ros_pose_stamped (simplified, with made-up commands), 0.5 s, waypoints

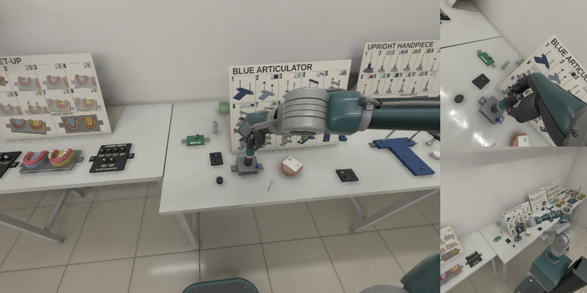R 467 -140 135, 5 1 -100, 97 24 5, 17, tips 14 31 124, 24 64 126, 6 63 125, -10 41 57, -22 41 51. Base. Head -6 49. Camera 130 -13 517, 65 -6 -75, -10 -100 0
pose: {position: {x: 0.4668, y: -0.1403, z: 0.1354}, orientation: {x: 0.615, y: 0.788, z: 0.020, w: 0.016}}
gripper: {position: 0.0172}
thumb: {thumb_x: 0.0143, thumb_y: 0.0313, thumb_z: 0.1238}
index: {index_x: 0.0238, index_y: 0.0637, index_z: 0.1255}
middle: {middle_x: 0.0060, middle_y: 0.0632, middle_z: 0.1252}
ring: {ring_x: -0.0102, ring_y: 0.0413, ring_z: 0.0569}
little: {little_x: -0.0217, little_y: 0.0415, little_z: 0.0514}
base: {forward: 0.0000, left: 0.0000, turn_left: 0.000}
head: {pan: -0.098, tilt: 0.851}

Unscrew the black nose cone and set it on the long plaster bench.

pose: {position: {x: 0.4671, y: -0.1398, z: 0.1352}, orientation: {x: 0.307, y: 0.951, z: 0.024, w: 0.006}}
gripper: {position: 0.0027}
thumb: {thumb_x: 0.0159, thumb_y: 0.0457, thumb_z: 0.1189}
index: {index_x: 0.0224, index_y: 0.0553, index_z: 0.1230}
middle: {middle_x: 0.0060, middle_y: 0.0552, middle_z: 0.1222}
ring: {ring_x: -0.0102, ring_y: 0.0422, ring_z: 0.0559}
little: {little_x: -0.0213, little_y: 0.0415, little_z: 0.0512}
base: {forward: 0.0002, left: 0.0001, turn_left: 0.000}
